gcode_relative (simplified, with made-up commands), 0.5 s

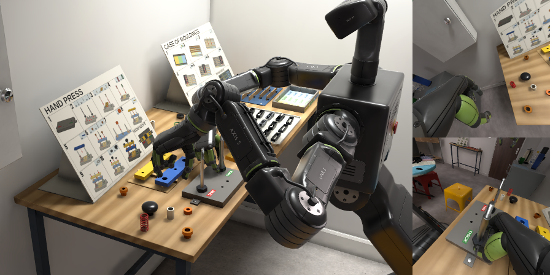R 404 13 36, -42 -5 -91, -8 100 -2, 11, tips 15 29 124, 15 66 125, 7 44 70, -10 40 62, -21 40 56. L 342 419 231, 0 -1 -100, -94 -34 0, 26, tips 15 -18 124, 15 -75 125, 6 -43 74, -10 -40 66, -22 -39 60. Base. Camera -176 1340 828, 39 -81 -43, -90 -44 2

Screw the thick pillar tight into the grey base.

T1 G91 G1 X-0.2 Y-1.0 Z0.6 A0.3 B-0.2 C-20.8 S0.0
T1 M100 (middle) 0.1 0.1 -3.2
T1 M100 (ring) 0.1 0.4 -3.0
T1 M100 (little) -0.8 1.1 -3.3
T2 G91 G1 X0.3 Y0.3 Z-0.2 A0.0 B0.0 C0.0 S26.0
